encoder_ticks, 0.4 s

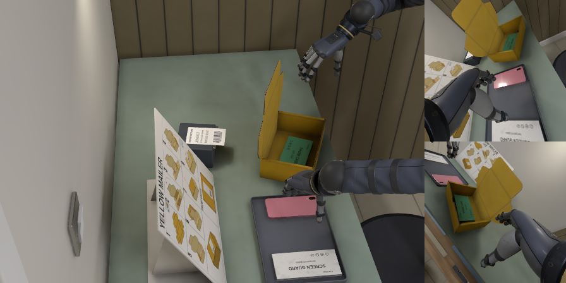R joints 32 51 -50 136 36 -63 30, 420 -97 972, 13 12 -98, 75 63 18, 96, tips 15 -12 123, 21 106 124, 4 107 125, -13 107 122, -28 105 102. L joints 37 91 -63 105 120 -40 -61, 410 404 923, 1 -1 -100, -59 81 -1, 87, tips 15 4 124, 21 -98 125, 4 -98 125, -13 -98 122, -27 -95 107. Torso joints 754. Base. Camera 419 1451 2017, 17 -74 -65, -98 -21 -1
2409,2627,1474,3591,2463,1327,2393,96,15,-12,123,21,106,124,4,107,125,-13,107,122,-28,105,102,2474,3083,1329,3243,3410,1598,1351,87,15,4,124,21,-98,125,4,-98,125,-13,-98,122,-27,-95,107,754,0,0,2048

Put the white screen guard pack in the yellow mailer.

2410,2626,1473,3591,2463,1327,2393,96,15,-12,123,21,105,124,4,107,125,-13,106,122,-28,105,102,2437,3005,1311,2955,3583,1387,904,87,15,4,124,21,-97,126,4,-98,125,-13,-98,122,-28,-99,105,754,0,0,2048
